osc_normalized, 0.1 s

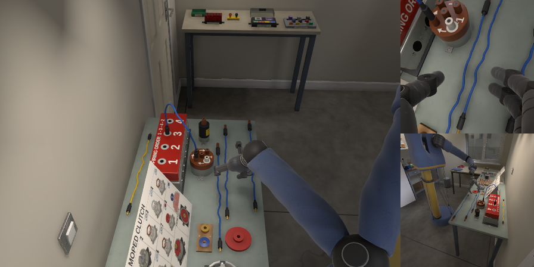R 270 -740 129, -16 -49 -86, -74 63 -22, 76, tips 0 -50 176, 15 48 178, -15 48 178. Base. Camera 1105 -270 1193, -60 -44 -66, -59 81 -1

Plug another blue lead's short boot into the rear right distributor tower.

[0.111, 0.113, -0.060, 0.184, -0.043, -0.072, 0.01, 0.000, 0.000, 0.000, 0.000, 0.000, 0.000, 0.000, 0.000, 0.000, 0.000, 0.000, 0.000]
